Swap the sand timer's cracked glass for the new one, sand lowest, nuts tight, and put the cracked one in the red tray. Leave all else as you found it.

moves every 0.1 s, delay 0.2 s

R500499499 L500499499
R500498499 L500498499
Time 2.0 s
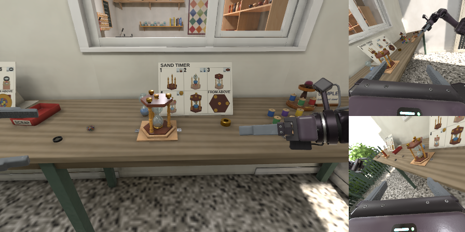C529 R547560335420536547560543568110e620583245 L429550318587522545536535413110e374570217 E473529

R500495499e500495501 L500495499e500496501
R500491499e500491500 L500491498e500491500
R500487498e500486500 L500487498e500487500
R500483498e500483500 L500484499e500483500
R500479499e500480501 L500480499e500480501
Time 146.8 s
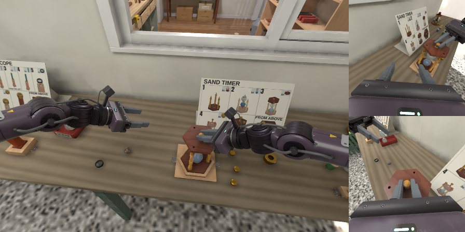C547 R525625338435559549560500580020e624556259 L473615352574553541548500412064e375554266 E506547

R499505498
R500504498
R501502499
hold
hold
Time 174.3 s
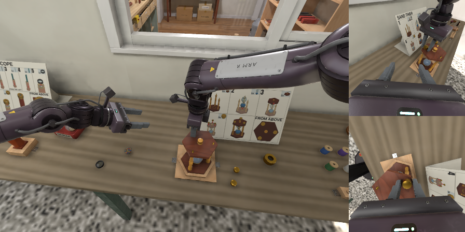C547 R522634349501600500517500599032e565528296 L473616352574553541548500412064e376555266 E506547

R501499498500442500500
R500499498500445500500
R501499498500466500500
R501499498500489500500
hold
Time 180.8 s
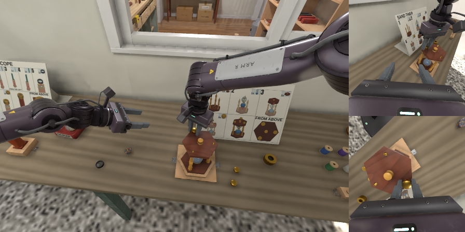C547 R522634349500600500420500560024e562524295 L473616352574553541548500412064e376555266 E506547

hold
R501499498500525500500
R501499498500550500500e512520507
R501499498500558500500
R501499498500559500500
R501499498500559501500
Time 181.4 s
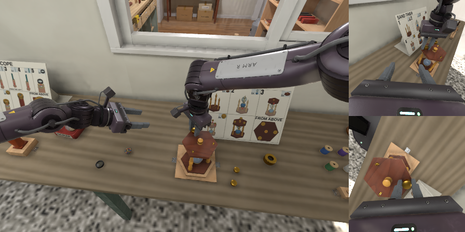C547 R521634349500600500457500590024e565528296 L473616352574553541548500412064e376555266 E506547

R501499498500559501500
R501499499500558500500
R501499499500558500500
R501499498501559500500e503512502
R501499498501559500500
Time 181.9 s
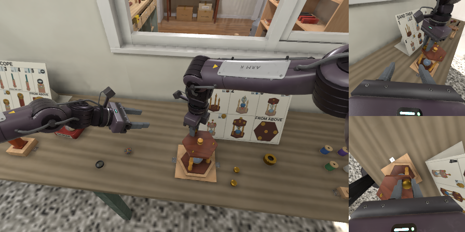C547 R521634349500600500571500570024e571539298 L473616351574553541548500412064e376555266 E506547

R501499498500559500500e499506501
R501499499500558500500e496502501
R501499498500558500500e496500501
R501499498501559500500e495499501
R501499498501559500500e496501501
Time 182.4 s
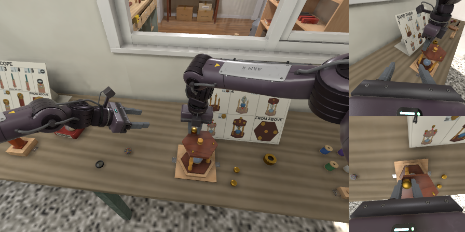C547 R521635349500600500594500467024e572542298 L473616351574553541548500412064e376555266 E506547

R501499498500559500500e496502501
R501499498500559501500e497502501
R501499498500559501500e497502501
R501499498500560500500e496502501
R502499498500560500500e496500501
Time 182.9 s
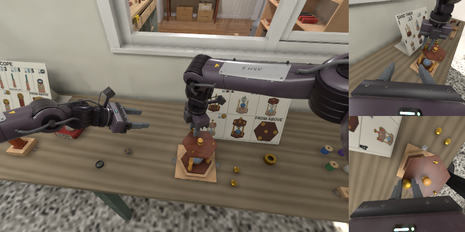C547 R521634349500600500523500403024e571541298 L473616351574553541548500412064e376555266 E506547

R501499498500560500500e496502501
R501499498500560500500e497503501
R501499498500560500500e497503501
R501499498500559501500e498503501
R501499498501553500500
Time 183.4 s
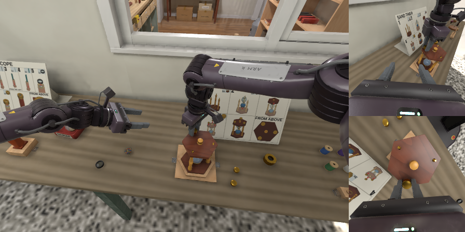C547 R521635349501600500423500437024e571541298 L473616351574553541548500412064e376555266 E506547

R501499499501544500500
R501500499500533500500
R501500499500523500513
R501499498500512500500
hold
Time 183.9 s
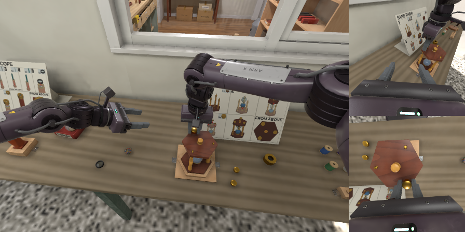C547 R521635349500600500401500513024e572545299 L473616352574553541548500412064e376555266 E506547

hold
hold
hold
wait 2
R501487499e496483498
R504475497500497500500e498474496
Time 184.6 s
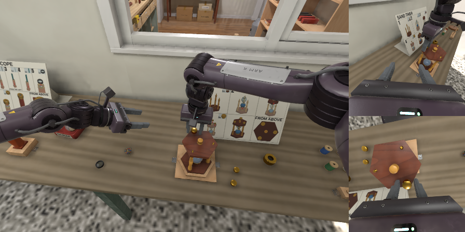C547 R521634349500600500402500519038e573546299 L473616352574553541548500412064e376555266 E506547

R518476490500482500500e515478492
R535485483500466500500e532483487
R547492479500457500500e539484483
R550497477500453500500e539486480
R549500477499452500500e536486477
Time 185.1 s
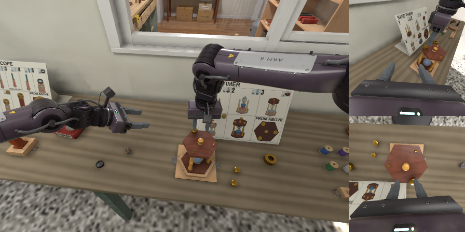C547 R529626345501600500400501492038e581535295 L473616351575553541548499412064e376555266 E506547

R547502477499451500500e534493477
R542508479500449500500
R538517482500449500500
R531528486500449499500e518512490
R524538489500449499500e513522497
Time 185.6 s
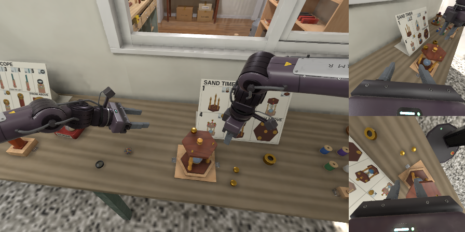C547 R556628333500600500455500411038e604530280 L473616352574553541548500412064e375555266 E506547

R518546491500449500500e510530501
R514549493500451500500e507533503
R512549493500452500500e502531505
R511547494500455500500e500531505
R508538495501468500500e499523504
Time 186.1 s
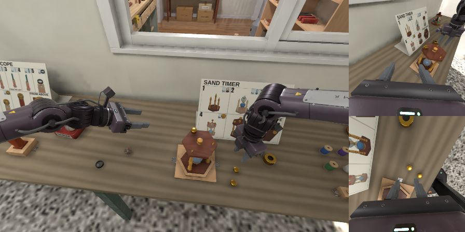C547 R566649328500600500538500408038e609542279 L473616352574553541548500412064e375555266 E506547

R504526497501484500500e497516504
R501514498501493500500e497510503
R500505499e500507501
hold
hold
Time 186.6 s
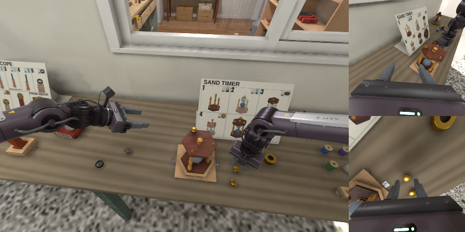C547 R570667326500600500578500438038e608552281 L473615352574553541548500412064e375555266 E506547

hold
hold
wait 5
R500509499
R500518499e495517505
R501520499e497520502
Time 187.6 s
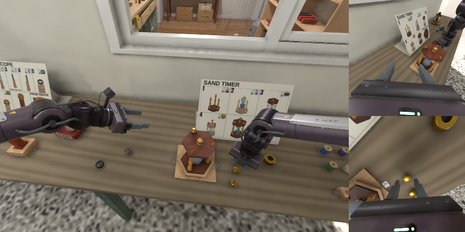C547 R570668326500600500578500438038e609554280 L473616352574553541548500412064e375555267 E506547

R501517499e496517503
R501510499
R500503498
hold
R500500499500500500477
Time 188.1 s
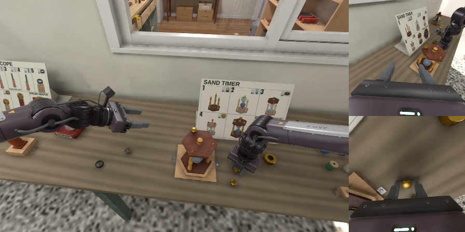C547 R570676326500600500578500438038e608560281 L473615352574553541548500412064e375555266 E506547

hold
R500499499
hold
hold
hold
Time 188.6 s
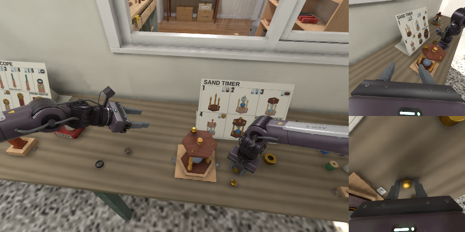C547 R570676326500600500578500438032e608560281 L473615352574553541548500412064e375555266 E506547

hold
hold
R500486499
R500472499500498500500
R496460499500488500500
R490456498500476500500
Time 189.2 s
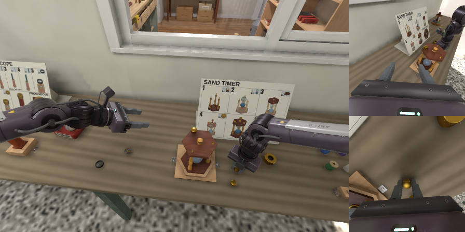C547 R570672326500600500579500438024e608559280 L473616352574553541548500412064e375555266 E506547

R484459499500463500500
R481466499499453500500e489474508
R480469499499450499500e487475509
R479469499500450500500e487476507
R479470499500449500500e486476506
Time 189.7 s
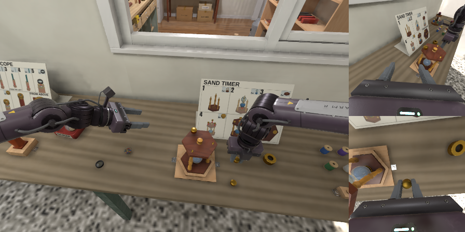C547 R562652326500600500600500497024e609547280 L473616352574553541548500412064e375555266 E506547

R480470499500449500500e486476505
R479471498500449500500e484477505
R477473499500449500500e482477505
R476475499499449500500e480479506
R474477499499449500500e479480506
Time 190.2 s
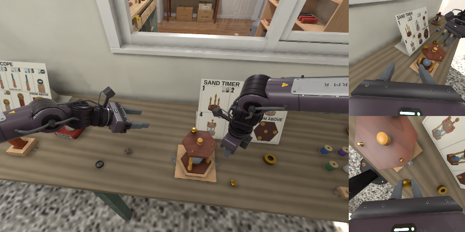C547 R550635326500600500559499581024e602533283 L473616352574553541548500412064e375555266 E506547

R473480499500450501500e477481505
R472483499500450501500
R469486498500449500500
R467490498500449500500
R466493499500450500500
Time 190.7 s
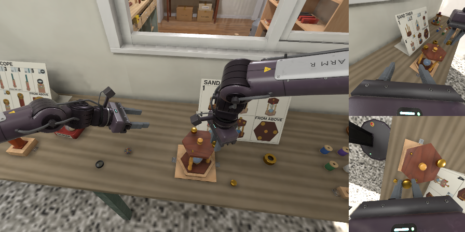C547 R535624327500600500466500594024e590521285 L473616352574553541548500412064e376555266 E506547

R467495500500453501500
R477502498500466501500
R488508498500481500500
R496507499500491500500
R500503499
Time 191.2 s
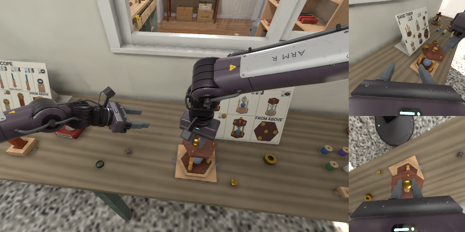C547 R520623326500600500409500542024e575516288 L473616352574553541548500412064e376555266 E506547

R501500499501499501500
hold
R500499498500500500500
hold
hold
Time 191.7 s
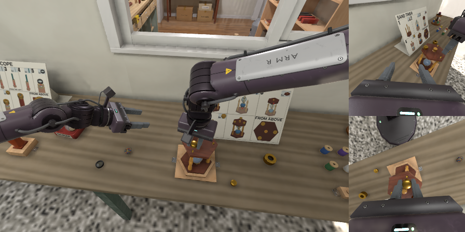C547 R518625327500600500407500536024e573517289 L473616352574553541548500412064e376555266 E506547

hold
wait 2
R502499499
hold
R502500498
hold
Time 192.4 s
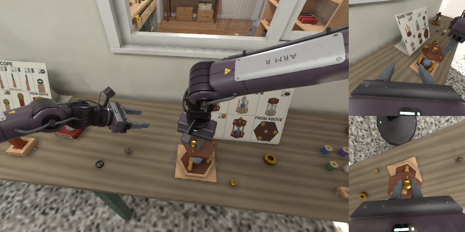C547 R518625326500600500407500536024e573517289 L473616352574553541548500412064e376555266 E506547

hold
R501499499
R501503499
R500512499
R500516499
R501514500
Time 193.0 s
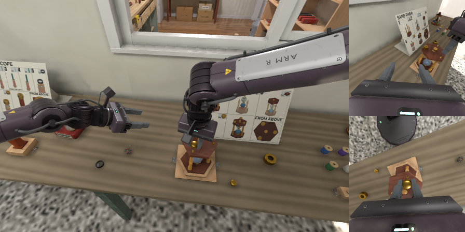C547 R519625326500600500407500536024e573517289 L473616352574553541548500412064e376555266 E506547

R501510499
R501507499
R501504499
hold
hold
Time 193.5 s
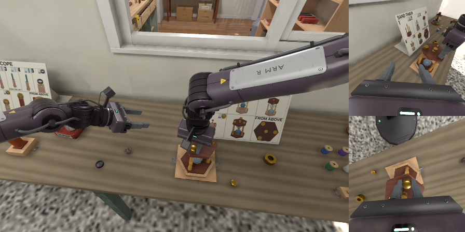C547 R519633327500600500407500536024e572521292 L473616352574553541548500412064e376555266 E506547

hold
R501499498500525500500
R501500498500550500500
R501500498500558500500e507514505
R501500499500558500500
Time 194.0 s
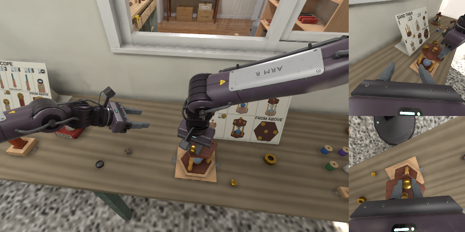C547 R519633327500600500414500550024e573523292 L473616352574553541548500412064e376555266 E506547

R501500499500559500500
R501500498500559500500
R501500498500559500500
R501500498500559500500
R501500498500558500500
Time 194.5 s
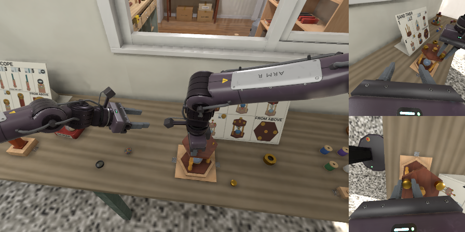C547 R518633327500600500507500600024e578531295 L473616352574553541548500412064e376555266 E506547

R501500498500558500500e503511502
R501500498500559500500e498502501
R501500498500559500500
R501500498500559500500e498501501
R501500498500559500500e497500501
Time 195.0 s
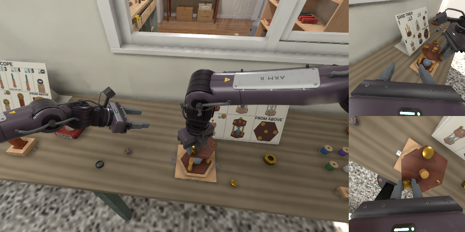C547 R518633327500600500593500537024e580537295 L473616352574553541548500412064e376555266 E506547

R501500498500559500500e496500501
R501500498500559500500e498503501
R501500498500558500500e497500501
R501500499500559500500e497500501
R501500499500559500500e497500501
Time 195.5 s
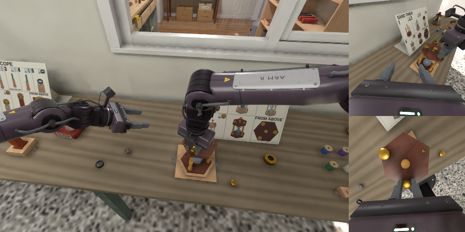C547 R518633327500600500566500425024e580537295 L473616352574553541548500412064e376555266 E506547

R501500499500559500500e498502501
R501500499500559500500e498501501
R501500499500559500500e498502501
R501500499500558500500e497500501
R501500499500559500510e499502501
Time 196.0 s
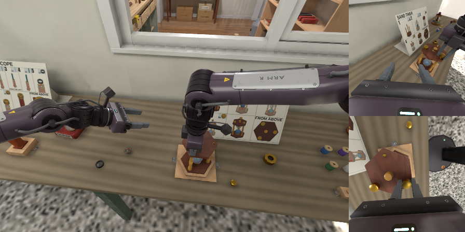C547 R518633327500600500461500408024e580537296 L473616352574553541548500412064e376555266 E506547

R501500499500559500508e498501501
R501500499500551500500
R501500499500509500500e499499500
R501500498500465500500
R501498498500445500500
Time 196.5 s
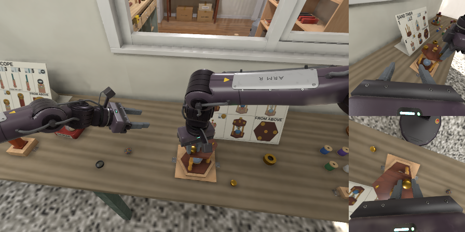C547 R518634327500600500402500480034e580538296 L473616352574553541548500412064e376555267 E506547

R501498498500441500500
R501499499500441500500
R501500499500441500500
R501500499500441500500e491486498
R501499499500441501500
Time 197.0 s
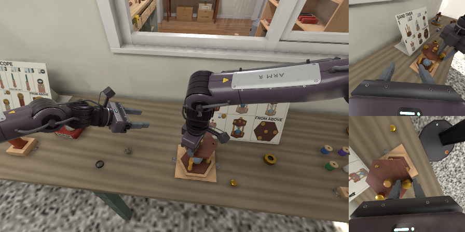C547 R518633327500600500467500406032e578531295 L473616352574553541548500412064e376555266 E506547

R500499499500441501500e489485497
R501499498500442500500
R501499499501442500500
R501499499500441500500e486485496
R501499499500441500500
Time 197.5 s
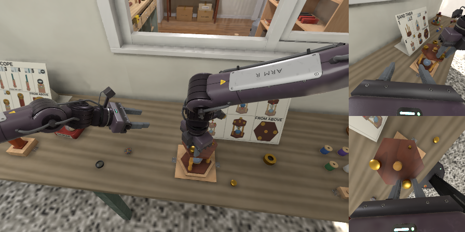C547 R518634327500600499562499422032e573524293 L473616352574553541548500412064e376555266 E506547

R501499499500441500500e493494498
R501500498500441501500e498500500
R501500498500442501500e500502501
R502499499500442500500e500502501
R501499499500441500500e498502501
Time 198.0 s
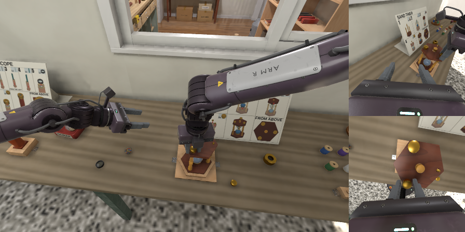C547 R518634327500600500597500523032e569519291 L473616352574553541548499412064e376555267 E506547

R500499499500441500500e497500501
R501500499500441500500e499501501
R501500499500441500500e500502501
R501500498500442500500e498501501
R501499498500442500500e499501501
